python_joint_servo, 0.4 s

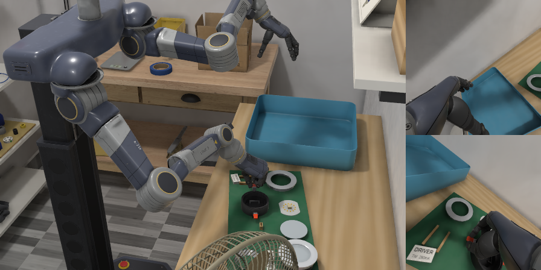R joints 15 50 -89 83 18 -63 70, 496 59 875, -2 12 -99, 98 18 0, 2, tips 15 34 124, 16 57 125, 6 45 64, -10 42 57, -22 41 52. L joints -12 93 71 91 -57 -100 -71, 513 400 1181, 0 0 -100, -100 0 0, 96, tips 15 12 123, 21 -106 124, 4 -106 125, -13 -107 122, -28 -104 102. Torso joints 661. Base. Camera 650 -1193 1839, -21 82 -52, 97 23 -2
right.servo_j([0.258, 0.868, -1.558, 1.449, 0.317, -1.108, 1.227])
right.gripper.move(0.002)
right.move_thumb(0.015, 0.034, 0.124)
right.move_index(0.016, 0.057, 0.125)
right.move_middle(0.006, 0.045, 0.064)
right.move_ring(-0.010, 0.042, 0.057)
right.move_little(-0.022, 0.041, 0.052)
left.servo_j([-0.204, 1.631, 1.236, 1.593, -0.994, -1.742, -1.244])
left.gripper.move(0.096)
left.move_thumb(0.015, 0.012, 0.123)
left.move_index(0.021, -0.106, 0.124)
left.move_middle(0.004, -0.106, 0.125)
left.move_ring(-0.013, -0.107, 0.122)
left.move_little(-0.028, -0.104, 0.102)
torso.move(0.661)
base.move(0.000, 0.000, 0.000)

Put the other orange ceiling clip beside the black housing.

right.servo_j([0.428, 0.807, -1.583, 1.487, 0.379, -0.901, 1.185])
right.gripper.move(0.000)
right.move_thumb(0.016, 0.042, 0.122)
right.move_index(0.017, 0.049, 0.123)
right.move_middle(0.006, 0.044, 0.064)
right.move_ring(-0.011, 0.042, 0.057)
right.move_little(-0.021, 0.041, 0.052)
left.servo_j([-0.204, 1.631, 1.236, 1.592, -0.994, -1.741, -1.243])
